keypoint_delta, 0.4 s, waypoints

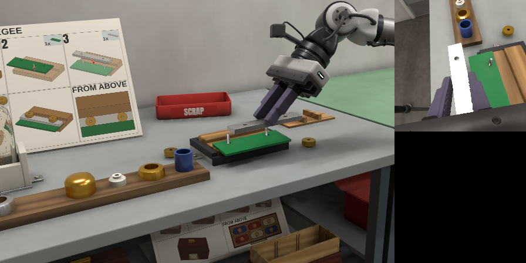R 116 232 789, -64 70 -32, -45 0 89, 25. Base. Camera 1128, -2 31 95, 100 5 0

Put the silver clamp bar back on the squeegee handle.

R475511553494500511504500491 B500500500
